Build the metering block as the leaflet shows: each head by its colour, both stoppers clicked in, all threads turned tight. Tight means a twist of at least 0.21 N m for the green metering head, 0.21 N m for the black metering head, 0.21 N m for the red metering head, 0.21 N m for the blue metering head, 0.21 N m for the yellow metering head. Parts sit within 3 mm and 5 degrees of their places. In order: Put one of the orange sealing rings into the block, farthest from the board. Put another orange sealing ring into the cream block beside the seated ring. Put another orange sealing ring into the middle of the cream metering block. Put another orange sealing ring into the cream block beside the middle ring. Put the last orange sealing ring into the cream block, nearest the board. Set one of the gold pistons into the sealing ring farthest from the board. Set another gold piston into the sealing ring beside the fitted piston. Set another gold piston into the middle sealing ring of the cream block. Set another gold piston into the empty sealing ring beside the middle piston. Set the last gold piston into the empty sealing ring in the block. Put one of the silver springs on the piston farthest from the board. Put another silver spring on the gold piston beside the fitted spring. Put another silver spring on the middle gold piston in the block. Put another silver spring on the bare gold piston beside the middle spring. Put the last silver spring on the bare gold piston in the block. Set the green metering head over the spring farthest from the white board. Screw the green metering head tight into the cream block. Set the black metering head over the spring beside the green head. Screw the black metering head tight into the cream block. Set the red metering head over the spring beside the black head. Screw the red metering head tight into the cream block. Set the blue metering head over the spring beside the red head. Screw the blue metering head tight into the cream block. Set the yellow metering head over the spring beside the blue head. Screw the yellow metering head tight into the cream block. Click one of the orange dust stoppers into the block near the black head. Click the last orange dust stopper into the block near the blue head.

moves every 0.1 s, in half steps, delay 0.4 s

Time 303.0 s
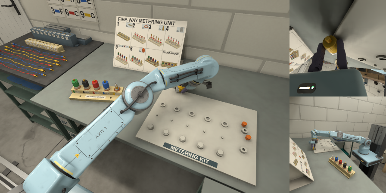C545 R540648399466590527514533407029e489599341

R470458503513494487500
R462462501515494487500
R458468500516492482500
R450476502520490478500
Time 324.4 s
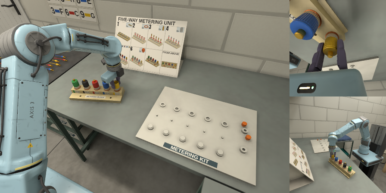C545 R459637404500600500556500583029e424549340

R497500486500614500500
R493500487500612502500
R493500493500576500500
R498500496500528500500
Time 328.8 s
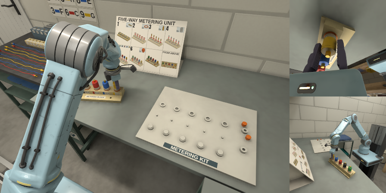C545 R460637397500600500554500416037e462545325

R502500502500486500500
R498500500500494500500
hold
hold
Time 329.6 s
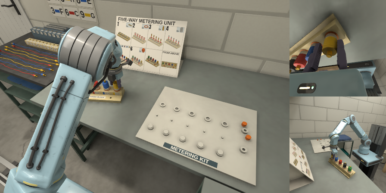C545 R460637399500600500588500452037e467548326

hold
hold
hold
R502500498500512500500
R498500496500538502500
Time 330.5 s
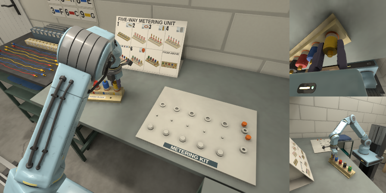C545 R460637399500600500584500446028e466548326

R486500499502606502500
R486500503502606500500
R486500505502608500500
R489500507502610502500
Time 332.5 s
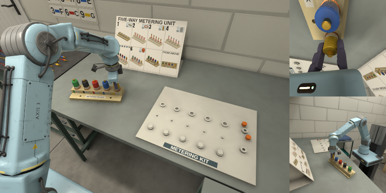C545 R457638405500600499498501600028e431547338

R507502487502616500500
R505502488500614500500
R501502486500614500500
R497502486500614500500
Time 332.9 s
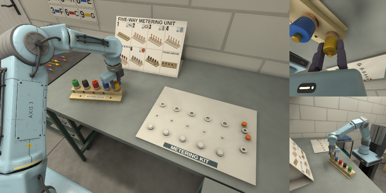C545 R460638403500600499576500565028e424549340

R495502486500612500500
R495502490500578500500
R498502496500534500500
hold
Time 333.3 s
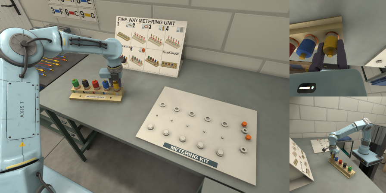C545 R460638400500600500599500484028e415552342

hold
R498502498500530500500
R493502495500554500500
R496502496500540500500
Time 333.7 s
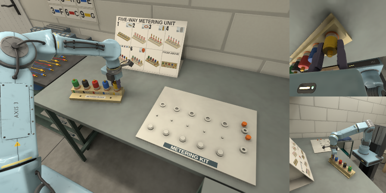C545 R460638399500600500582500443029e408555343

R498500500500514500500
hold
hold
R500500500500500500510
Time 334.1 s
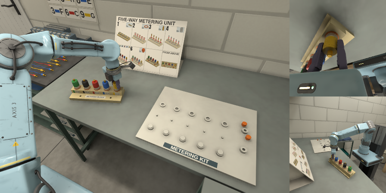C545 R459638398500600500566500425029e406557344

R500500500500500500509
R504500496
R506500495500496500500
R508500499500476500500
R507500505500450500500
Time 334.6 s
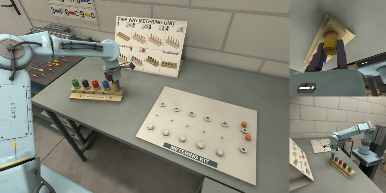C545 R459638398500600500564500423029e405558344

R507498511500420500500
R507498515500396500500
R506500518500388500500
R504500518500386500500
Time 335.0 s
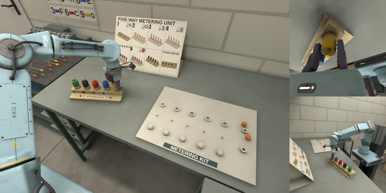C545 R460638398500600500570500429037e406557344

R498500518500386498500
R493500517500386498500
R489500515500388500500
R489500511500392500500
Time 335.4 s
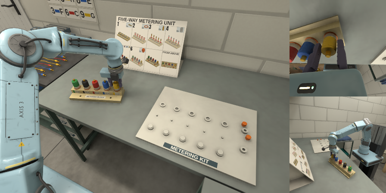C545 R461638401500600500600500493037e416553342

R488500505500416500500
R490498501500446500500
R494500499500468500500
R496502498500482500500
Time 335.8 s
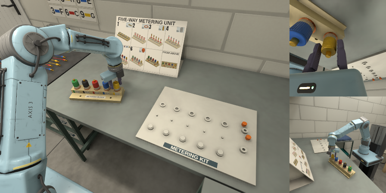C545 R460638404500600500570500571037e424550340

hold
R500500500500498500500
hold
hold
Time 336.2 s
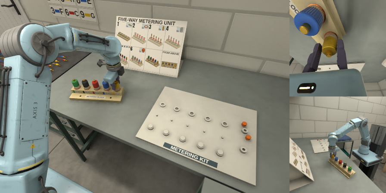C545 R458638405500600500530500595037e428548339

R500500500500500500483
hold
hold
hold
hold
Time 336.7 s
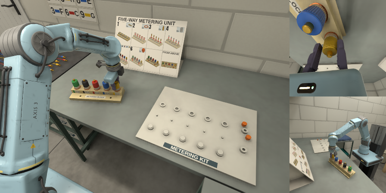C545 R458638405500600500526500597037e428548339

hold
R502500502500516500500
R506500497500544500500
R506500495500564500500
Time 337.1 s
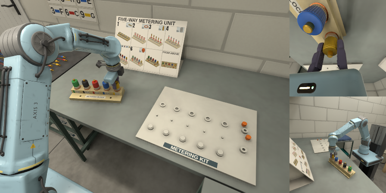C545 R458638405499600500526500597029e428548339

R506500495500570500500
R504500496502556500500
R502500496502528500500
hold
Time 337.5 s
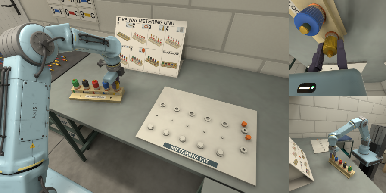C545 R459638404500600500540501592029e427549339

hold
R502500496500530500500
R503500494500554500500
R502500496500538500500
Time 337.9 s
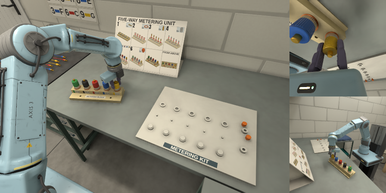C545 R460638404500600500570500571029e424549340

R500500498500516500500
R500500498
hold
R500500498500502500510
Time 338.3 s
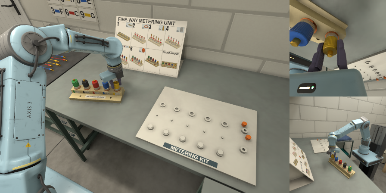C545 R460638403500600500583500556029e422550340

R500500498500502500507
hold
hold
hold
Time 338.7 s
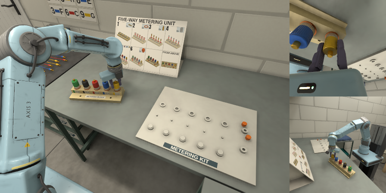C545 R460638403500600500586500551028e421550341

R500496500
R500490500
R502476500
R508462497502502500500
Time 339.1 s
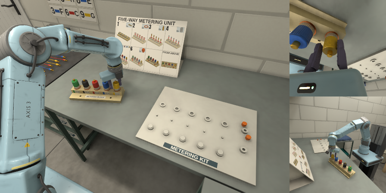C545 R460638403500600500587500550036e421550341

R529460487502508498500
R556466475504514498500
R579478463506518497500
R592484454506522495500
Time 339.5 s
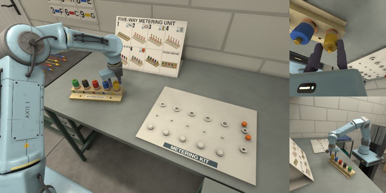C545 R461634403500600500587500550036e421549340

R596490453506524495500
R598494453506524497500
R602496451506524497500
R600496453506522497500
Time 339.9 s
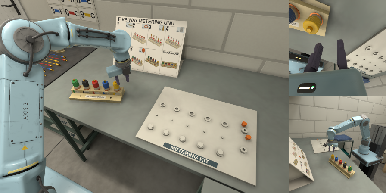C545 R474627396502600503592497539036e426545336

R598496453508522497500
R600498453508524497500
R600498451506524499500
R600498453506524499500
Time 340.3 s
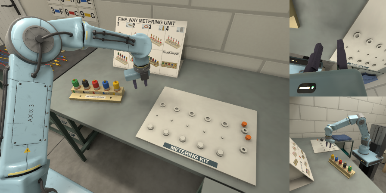C545 R496626386505600507597494522036e435544333

R600500451508522499500
R598500453508522499500
R602500451508524499500
R600502453508524499500
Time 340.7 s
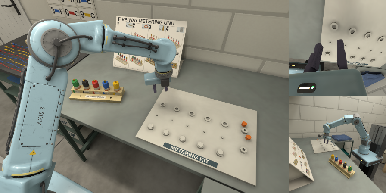C545 R519625376508599511600492503036e447545332

R600502453508522499500
R600504453508522499500
R600504453508524499500
R600506453508524499500
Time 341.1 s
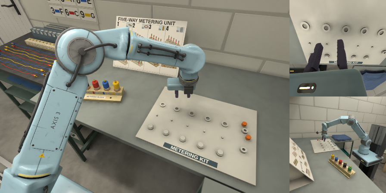C545 R541626366510598515599492485036e461549330

R600508453510522499500
R600510455510522501500
R598514455510522501500
R595524457510522501500
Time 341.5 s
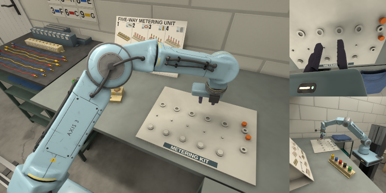C545 R563626355513597519594494467036e477557326

R580534469508518499500
R560546480506514499500
R536548495504508500500
R516542501
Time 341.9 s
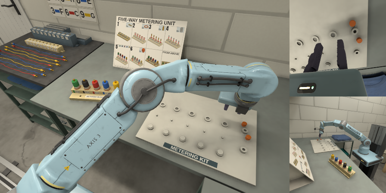C545 R585629346515596523587498451036e495569319

R504526504
R502512504
hold
hold
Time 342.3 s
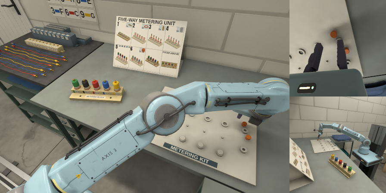C545 R596639342517595525583500444036e508583312

hold
R500510504500500500488
R503522506500500502500
R505526508
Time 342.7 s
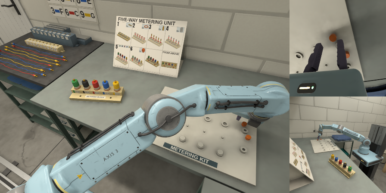C545 R597642343517595525583500444036e508586312

R505522506
R501516506
R498510504
hold
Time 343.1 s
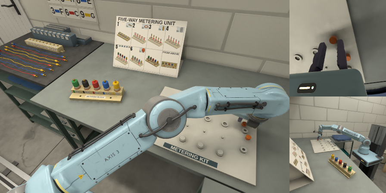C545 R597645343517595525583501444023e509587312

R500500502
hold
hold
R500500500500500500485
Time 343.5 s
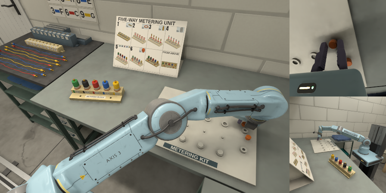C545 R597648344517595525583501444024e510590313

hold
hold
hold
hold
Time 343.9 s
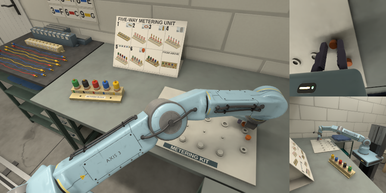C545 R597648345517595526583501444023e510590313

hold
R500496500
R496482500
R488468503
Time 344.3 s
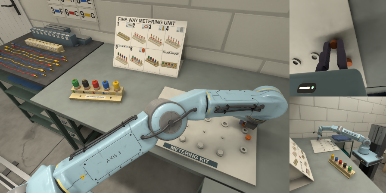C545 R597648345517595526583501444016e510590313

R465472511500498500500
R441488517500496500500
R420494523500496500500
R408496524498496500500
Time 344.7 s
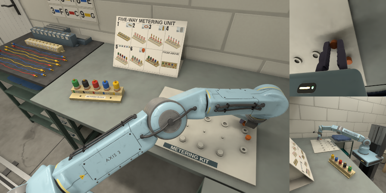C545 R597645345517595526583501444016e509589313

R396496529498494500500
R388498532500494500500
R384498533500494502500
R382498533498494502500
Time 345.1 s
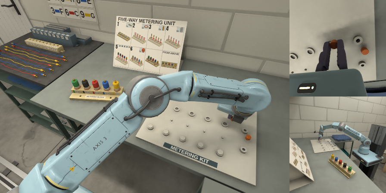C545 R583642349517595526584500446016e499575320

R384500533498494502500
R385500534500494502500
R385500534500494500500
R384500533500494500500
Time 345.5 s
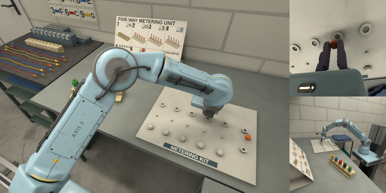C545 R558641355515595527587500450016e480559326

R382500533500494502500
R385498534498494502500
R385500534498494500500
R386500532500494500500
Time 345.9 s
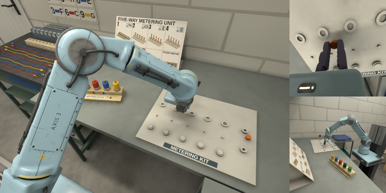C545 R533641363514595527589500454016e462548329

R383500535500494500500
R385500534500494500500
R385500534500494502500
R385500534500494502500
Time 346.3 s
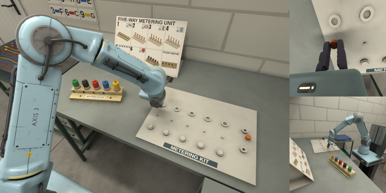C545 R507641369513595527591500458016e445541328

R383500535500494500500
R383502535500494500500
R386500532500494500500
R386500532500494500500
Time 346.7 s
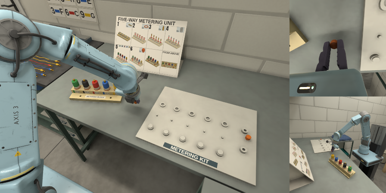C545 R481641377511595528593500462016e429537327

R383500535500494500500
R385502534500494500500
R385502534500494502500
R388500532500494502500
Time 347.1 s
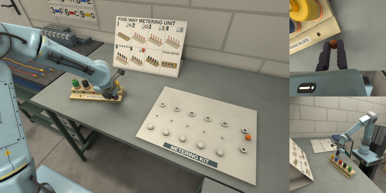C545 R455641384510595529594500467016e412537325

R398500531502494500500
R412502526502494500500
R432504520500494500500
R457510512
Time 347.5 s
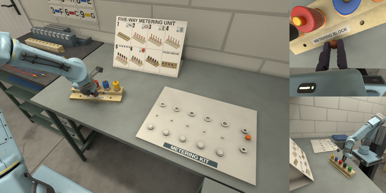C545 R430641391509595529596500471016e395539322

R474512506
R490510503
R498506502
hold
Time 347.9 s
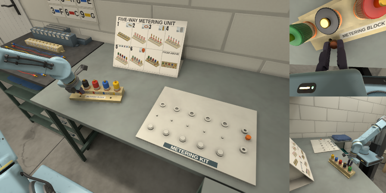C545 R412642396508595530597500475016e383544321

hold
hold
R500504500
R500508500498500500500
